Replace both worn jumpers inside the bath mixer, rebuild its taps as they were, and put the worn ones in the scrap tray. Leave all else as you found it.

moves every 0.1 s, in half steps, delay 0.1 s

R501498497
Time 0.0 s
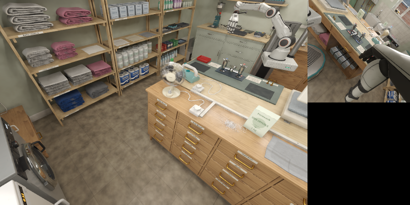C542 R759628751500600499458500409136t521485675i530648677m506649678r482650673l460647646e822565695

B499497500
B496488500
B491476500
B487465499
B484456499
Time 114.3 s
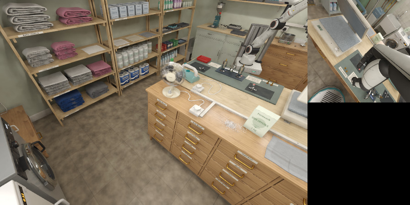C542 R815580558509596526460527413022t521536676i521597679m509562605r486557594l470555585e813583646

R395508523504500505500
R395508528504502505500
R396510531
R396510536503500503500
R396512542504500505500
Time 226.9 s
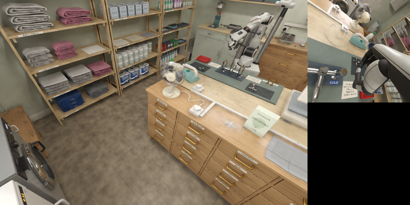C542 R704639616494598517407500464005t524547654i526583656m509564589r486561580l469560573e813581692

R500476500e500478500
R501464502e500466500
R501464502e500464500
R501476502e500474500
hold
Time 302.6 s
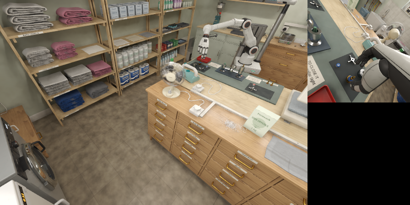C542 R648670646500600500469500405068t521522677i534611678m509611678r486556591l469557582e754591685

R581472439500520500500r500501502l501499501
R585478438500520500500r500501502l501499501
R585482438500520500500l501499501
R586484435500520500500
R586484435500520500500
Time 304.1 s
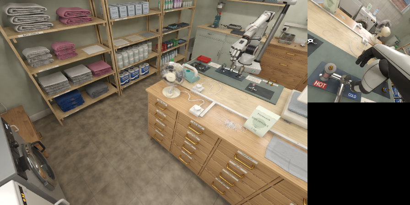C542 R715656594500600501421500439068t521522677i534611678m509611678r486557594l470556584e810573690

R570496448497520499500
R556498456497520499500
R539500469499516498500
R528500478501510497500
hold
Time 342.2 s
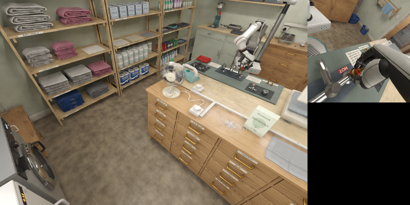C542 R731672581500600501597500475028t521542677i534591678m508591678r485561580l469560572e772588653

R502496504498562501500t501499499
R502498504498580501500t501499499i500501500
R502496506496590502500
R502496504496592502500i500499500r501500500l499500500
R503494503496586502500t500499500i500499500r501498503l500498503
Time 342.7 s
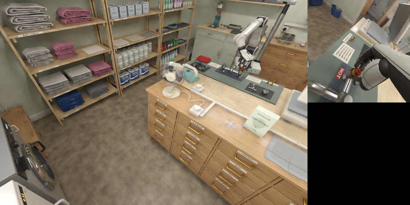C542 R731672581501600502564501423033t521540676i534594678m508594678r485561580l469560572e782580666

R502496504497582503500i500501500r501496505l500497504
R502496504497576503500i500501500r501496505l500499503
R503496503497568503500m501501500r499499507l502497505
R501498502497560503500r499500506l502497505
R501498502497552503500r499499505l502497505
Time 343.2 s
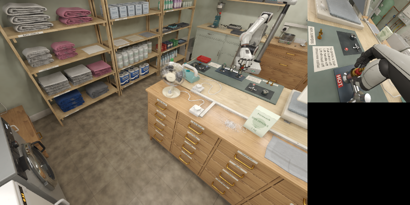C542 R732672581502600501494502400034t521539676i534594678m508594678r487557586l468557577e799574680

R501496502499548503500r500500503l501500502
R501496502499542503500r500500503l501500502
R500498500499540503500i500501500l500500502
R500498500501536502500r500500503l500500502
R500496500501534502500l500501502
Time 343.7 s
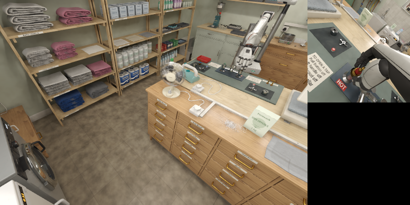C542 R732672581502600500451501413034t521539676i534594678m509595678r486557592l470554582e807573686

R501498502501534502500r500500501
R501500502501536502500
R500498500501536502500
R500498500501542502500
R500498500503548501500
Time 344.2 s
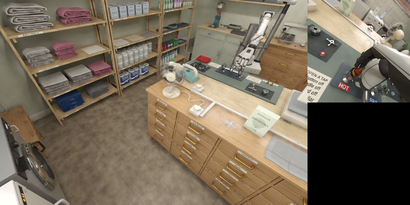C542 R732672581501600499425501434035t521539676i534595678m509595678r486557594l470555584e808573688

R500500500503556501500
R500500500501564502500
R499498498500576500500
R497498499502590499500
R497500499504598498500
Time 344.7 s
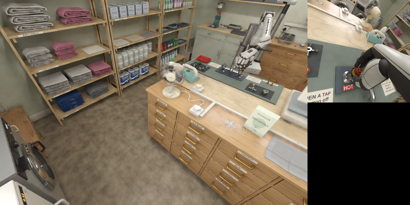C542 R732672581501600498401501486035t521539676i534595678m509595678r486557594l470555584e804574681

R500502500504600498500
R500502500504600498500
R500502500504600498500
R500502500504602498500
R500502500501602497500
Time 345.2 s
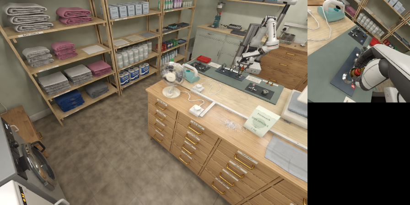C542 R731672580499600498431501573035t521539676i534595678m509595678r486557594l470555584e795581654

R499502503501602497500
R499502503500602496500
R499502503500602496500
R499502503498602496500
R501502502498596496500
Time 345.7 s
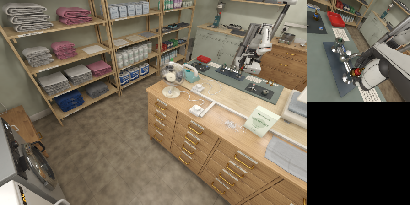C542 R731672580498600500521500598035t521539676i534595678m509595678r486557594l470555584e780594637

R501500502498588496500
R501498502497576497500
R499498503497556497500
R501496502497536499500
hold
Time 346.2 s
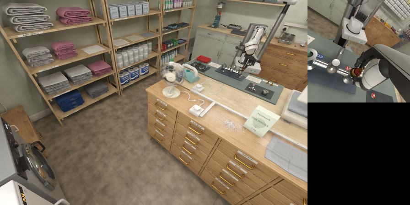C542 R731672580499600501583500556035t521539676i534595678m509595678r486557594l470555584e770598638

hold
R501498502497500499500
hold
hold
Rt500503500i500496500m500496500
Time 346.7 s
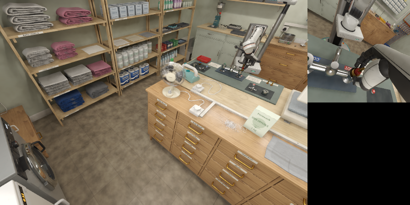C542 R731672580499600500587500550035t521539676i534595678m509595678r486557594l470555584e770597640

hold
R501500502500498500500i500496500m500495500
Rt500503500i500495500m500495500
R499498503500498500500t500502500i500499500m500499500
R499498503500496500500t501511498i499495499m499496498r500501496l500501497
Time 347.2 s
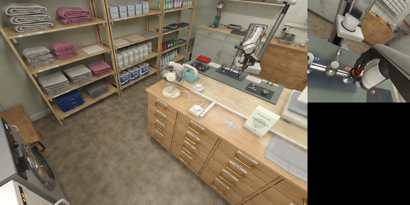C542 R731672580499600500586500551028t521541676i534591678m509591678r486557594l470555584e770597639

R499500503500494500500t502519495i498492497m499492496r500500496l501501496
R501500502500490500500t502520494i498490497m499490496r500500496
R501498502500476500500t502521494i498488497m500489496r500500496l501501496
R501498502500460500500r500500496
R501498502500438500500r500501496l501501497
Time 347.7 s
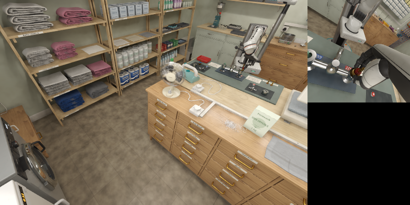C542 R731672580500600500580500560025t522544676i533590678m508590677r486557589l470557580e770598638

R501498502501418502500r500501496l500501497
R501498502501408502500
R501498502503402501500t501520494r500501496l500501497
R501498502502398504500
R501498502502398504500r499501497l500501497
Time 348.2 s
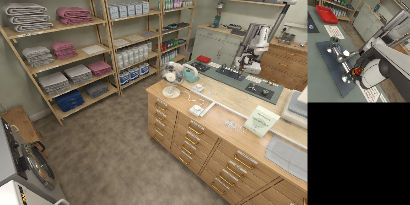C542 R731672580501600499516500599025t522543676i533590678m509589677r486558583l470558575e780594637

R501498502501398502500
R501498502501400502500r499502498
R499498503499402503500
R499498503499398503500
R502498504498400501500
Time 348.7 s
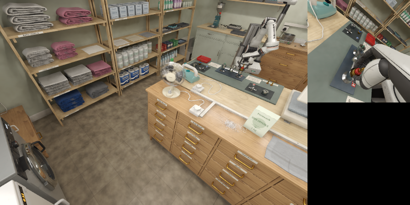C542 R731672580501600500427500568025t521543676i533589678m509589677r485560580l469559572e795580655

R502498504498406501500
R501498502498406501500
R502498504496404502500
R502498504496414502500
R502500504496428502500
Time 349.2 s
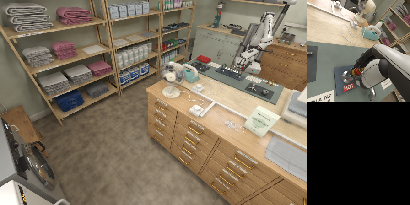C542 R732672581501600501402501481025t521543676i533590678m509589677r485560580l469559572e804574680

R501500502497442499500
R501500502497452499500
R501500502497460499500
R501500502497464499500
R501500502499466498500
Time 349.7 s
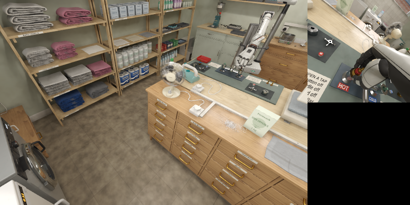C542 R732672581500600501427500432025t521544676i533590678m509590678r485560580l469559572e808573688

R501500502499466498500
R501500502499468498500
R501500502498466496500
R501500502498464496500
R501500502499460498500
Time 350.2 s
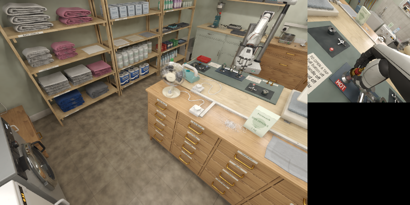C542 R732672581499600501454500411025t521544676i533590678m509590678r485560580l469559572e807573687

R501500502501456497500
R501500502500452496500t500520494r500501499
R501500502498444496500
R501500502498436496500
R500500500500428496500
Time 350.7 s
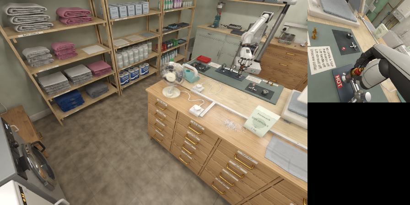C542 R731672581499600500497500400025t521544676i533590678m509590678r486561580l469559572e800574681

R500500500503424497500
R500500500503416497500
R500500500503412497500
R500500500502412495500
R500500500502414495500
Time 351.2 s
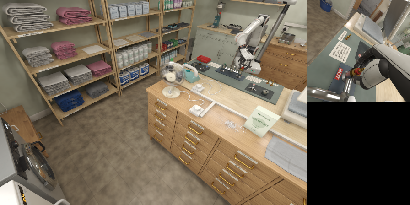C542 R731672581498600500567501426025t521543676i533590678m509590678r486561579l469559572e783579667

R500500500503424497500
R500498500506442498500
R502498499506464498500
hold
hold
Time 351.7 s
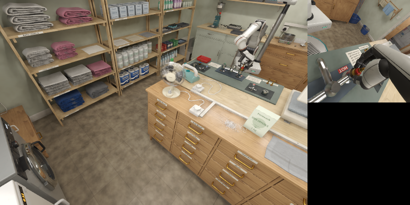C542 R731672581499600499598501480025t521543676i533590678m509589678r486561579l469559572e772588653

hold
hold
Rt501513497i499493498m500494498
R501500502500504500500t500503499i500498499m500498499
R501500502500508500500t500499500i500501500m500501500
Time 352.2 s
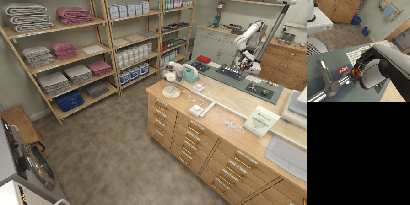C542 R731672581500600500598500480025t521543676i533590678m509590678r486561579l469559572e771589652

R501500502500512500500t500499500i500502500m500502500
R501500502500524500500t500499500i500502500m500502500
R501498502498540501500t500498500i500503500m500502500
R502496504498562501500t500498500m500502500
R503496503498580501500i500502500m500502500r500500501l500500501
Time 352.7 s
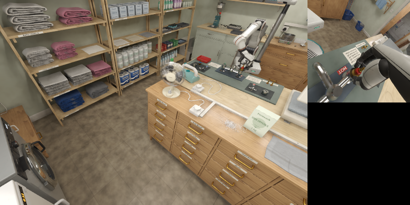C542 R731672580500600501592500461031t520540676i534592678m509592678r486561579l469559572e774586656

R503496503496590502500t501499500r500497504l500499502
R502496504496590502500m500501500r500497509l501497507
R502496504496588502500r500498506l501498505
R502496504497582503500l501498508
R503496503497576503500r500500503l501499506
